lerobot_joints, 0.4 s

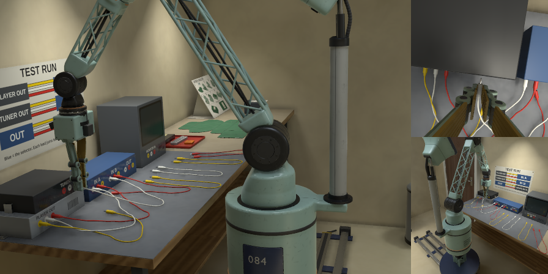R joints 82 25 120 -1 34 10, 113 -625 912, -1 -2 -100, -100 2 1, 10. Torso joints 16. Base. Camera 1545 311 1434, -92 -31 -23, -31 95 -5
{"j1.pos": 82.2, "j2.pos": 25.4, "j3.pos": 119.9, "j4.pos": -1.0, "j5.pos": 33.6, "j6.pos": 9.8, "grip.pos": 6, "t1.pos": 15.8, "forward.pos": 0.0, "left.pos": 0.0, "turn_left.pos": 0.0}

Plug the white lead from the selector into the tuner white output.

{"j1.pos": 82.4, "j2.pos": 25.6, "j3.pos": 119.6, "j4.pos": -0.4, "j5.pos": 33.3, "j6.pos": 9.2, "grip.pos": 0, "t1.pos": 15.9, "forward.pos": 0.0, "left.pos": 0.0, "turn_left.pos": 0.0}
